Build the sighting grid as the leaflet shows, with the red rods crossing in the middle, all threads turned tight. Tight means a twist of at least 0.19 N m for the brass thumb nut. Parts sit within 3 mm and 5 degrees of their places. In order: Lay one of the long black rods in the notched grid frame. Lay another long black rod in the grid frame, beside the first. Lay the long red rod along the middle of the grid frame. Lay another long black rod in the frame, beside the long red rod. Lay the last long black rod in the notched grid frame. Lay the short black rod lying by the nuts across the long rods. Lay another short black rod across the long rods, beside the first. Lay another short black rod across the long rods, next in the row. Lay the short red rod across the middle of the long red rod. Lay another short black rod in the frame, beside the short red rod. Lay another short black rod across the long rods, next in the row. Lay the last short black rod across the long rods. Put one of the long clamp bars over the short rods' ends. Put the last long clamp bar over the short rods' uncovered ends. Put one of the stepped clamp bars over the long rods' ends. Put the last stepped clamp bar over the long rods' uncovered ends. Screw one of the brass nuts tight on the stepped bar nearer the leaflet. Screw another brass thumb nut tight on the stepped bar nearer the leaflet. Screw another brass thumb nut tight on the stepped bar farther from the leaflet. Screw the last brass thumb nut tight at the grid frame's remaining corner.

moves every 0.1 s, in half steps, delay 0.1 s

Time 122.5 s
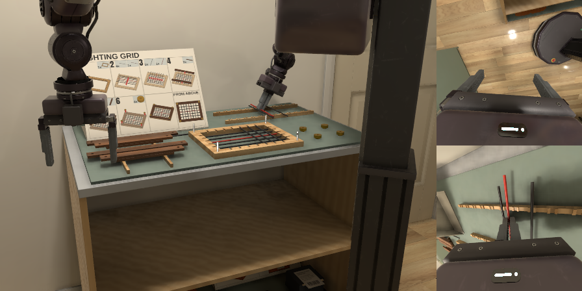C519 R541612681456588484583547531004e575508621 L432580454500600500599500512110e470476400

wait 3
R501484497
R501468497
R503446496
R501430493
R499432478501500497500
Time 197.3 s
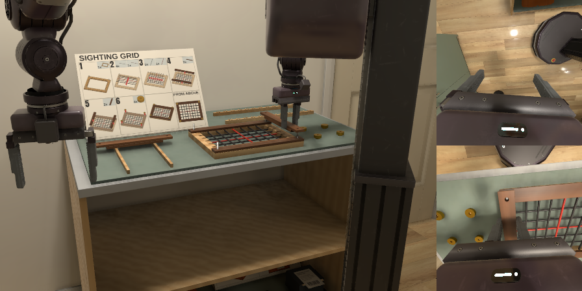C519 R556604593500600500408500462029e598471599 L429581430500600500598500521110e471477380

R502510499
R502514499
R501516497
R502516499
R502514499
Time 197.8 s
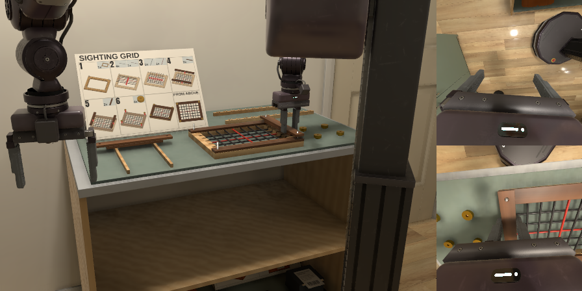C519 R556608593500600500407500462029e596473601 L429580430500600500598500521110e471477380

R504510498
R501504497
hold
hold
R502502499500500500515
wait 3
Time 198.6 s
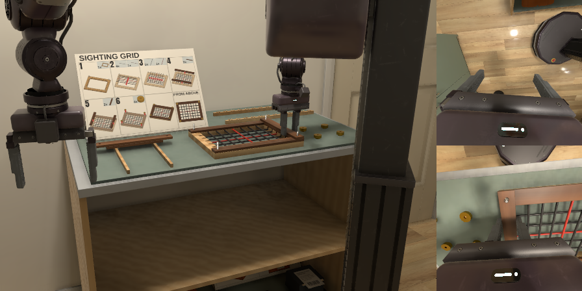C519 R556610593500600500408500462029e594475602 L429581430500600500598500521110e471477380

hold
hold
R502490499
R502478499e516494488
R499460498e530480479
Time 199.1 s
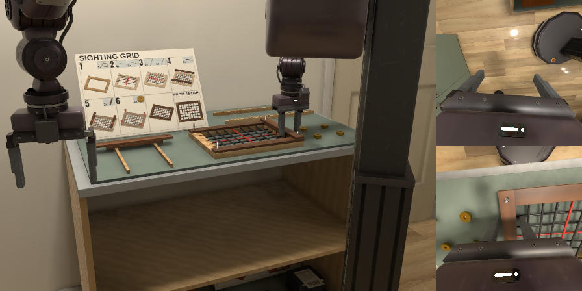C519 R556610593500600500408500462044e594475602 L429581430500600500598500521110e471477380

R496438495500498500500e537470470
R480436496500492500500
R456454492500484500500
R429474489500474500500
R408490488500466500500
